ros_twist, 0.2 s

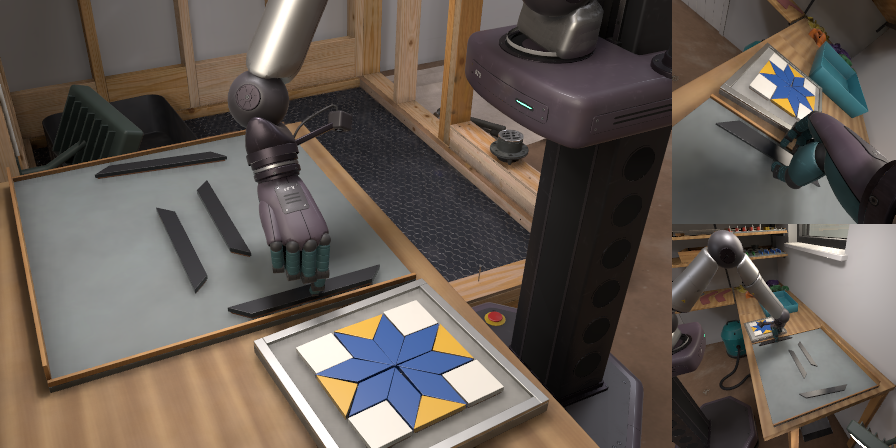R 510 139 37, 0 0 -100, 0 100 0, 15, tips 15 26 124, 15 68 125, 6 43 73, -10 40 66, -22 39 59. Base. Camera 794 858 650, -34 -75 -57, -91 41 0

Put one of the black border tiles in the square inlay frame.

twist: {linear: {x: -0.002, y: -0.003, z: -0.010}, angular: {x: 0.00, y: 0.00, z: 0.00}}
gripper: {position: 0.017}
thumb: {thumb_x: 0.001, thumb_y: -0.007, thumb_z: 0.000}
index: {index_x: -0.001, index_y: 0.007, index_z: 0.000}
middle: {middle_x: 0.000, middle_y: 0.004, middle_z: 0.007}
ring: {ring_x: 0.000, ring_y: 0.000, ring_z: 0.000}
little: {little_x: 0.000, little_y: 0.000, little_z: 0.000}
cmd_vel: {linear: {x: 0.000, y: 0.000}, angular: {z: 0.00}}
